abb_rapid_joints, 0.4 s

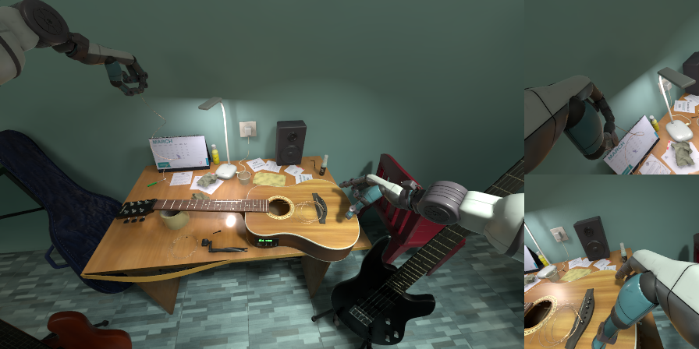R joints 48 84 -41 118 60 -18 75, 654 -350 136, 19 68 -71, 96 -26 1, 85, tips 21 -14 151, 21 130 153, 8 54 92. L joints 132 50 -95 69 106 -50 -5, 956 346 424, 14 -18 -97, -91 37 -20, 0, tips 24 -48 133, 28 -66 136, 9 -56 80. Torso joints 422. Base. Head -6 40. Camera 226 -8 634, 76 -8 -64, -10 -99 0
T_ROB_R: MoveAbsJ [47.6,84.0,-41.3,117.6,60.0,-18.3,75.2], vmax, fine, tool0;
T_ROB_R: g_MoveTo 85.2;
T_ROB_R: Set_thumb [21.1,-13.9,151.4];
T_ROB_R: Set_index [21.3,129.5,152.7];
T_ROB_R: Set_middle [8.4,54.0,92.4];
T_ROB_L: MoveAbsJ [131.9,49.8,-94.8,68.5,105.8,-50.1,-4.7], vmax, fine, tool0;
T_ROB_L: g_MoveTo 0.0;
T_ROB_L: Set_thumb [24.1,-48.3,133.4];
T_ROB_L: Set_index [28.4,-65.8,136.1];
T_ROB_L: Set_middle [8.7,-55.6,80.4];
Set_torso [422.2];
Set_base [0.0,0.0,0.0];
Set_head [-5.7,40.1];

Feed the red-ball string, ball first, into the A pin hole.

T_ROB_R: MoveAbsJ [47.5,83.9,-41.3,117.5,59.8,-18.2,75.3], vmax, fine, tool0;
T_ROB_R: Set_thumb [21.2,-14.6,151.9];
T_ROB_R: Set_index [21.2,129.5,152.9];
T_ROB_R: Set_middle [9.0,53.8,92.1];
T_ROB_L: MoveAbsJ [138.7,48.1,-94.0,67.1,104.3,-55.8,2.2], vmax, fine, tool0;
T_ROB_L: g_MoveTo 0.3;
T_ROB_L: Set_thumb [25.1,-51.1,131.4];
T_ROB_L: Set_index [28.9,-61.9,134.1];
T_ROB_L: Set_middle [8.7,-55.7,80.4];
Set_torso [423.4];
Set_head [-5.8,40.1];
